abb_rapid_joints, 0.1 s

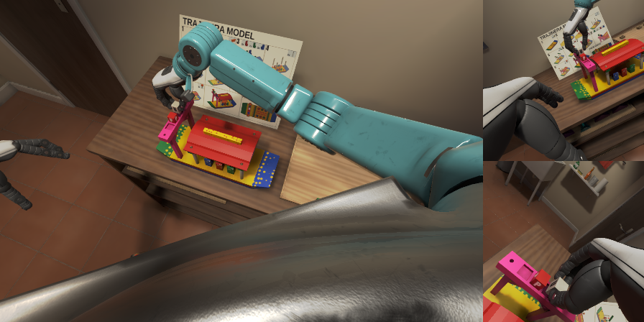R joints 50 4 -47 74 41 -68 -7, 533 36 218, 1 2 -100, 62 79 2, 15, tips 15 31 124, 21 62 125, 4 61 125. L joints 2 53 8 112 83 -77 -12, 375 327 263, -16 -25 -96, -84 54 0, 96, tips 15 12 123, 21 -106 124, 4 -106 125. Torso joints 465. Base. Head -17 63. Camera 87 -18 681, 43 -14 -89, -30 -96 0
T_ROB_R: MoveAbsJ [50.3,3.9,-46.8,73.6,41.4,-67.9,-7.3], vmax, fine, tool0;
T_ROB_R: g_MoveTo 15.3;
T_ROB_R: Set_thumb [15.4,31.3,123.7];
T_ROB_R: Set_index [21.4,61.9,125.1];
T_ROB_R: Set_middle [4.0,61.2,125.0];
T_ROB_L: MoveAbsJ [1.5,53.4,8.2,112.5,82.7,-77.3,-11.6], vmax, fine, tool0;
T_ROB_L: g_MoveTo 96.0;
T_ROB_L: Set_thumb [15.2,12.0,123.1];
T_ROB_L: Set_index [21.2,-105.7,124.2];
T_ROB_L: Set_middle [4.1,-106.2,125.3];
Set_torso [464.7];
Set_base [0.0,0.0,0.0];
Set_head [-17.2,63.0];

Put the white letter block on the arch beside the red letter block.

T_ROB_R: MoveAbsJ [49.9,3.7,-46.8,72.8,41.4,-66.5,-8.0], vmax, fine, tool0;
T_ROB_R: g_MoveTo 0.6;
T_ROB_R: Set_thumb [16.0,42.5,120.4];
T_ROB_R: Set_index [21.0,55.7,123.2];
T_ROB_R: Set_middle [4.2,57.2,123.8];
T_ROB_L: MoveAbsJ [1.5,53.4,8.3,112.4,82.8,-77.3,-11.7], vmax, fine, tool0;
Set_head [-17.1,62.8];
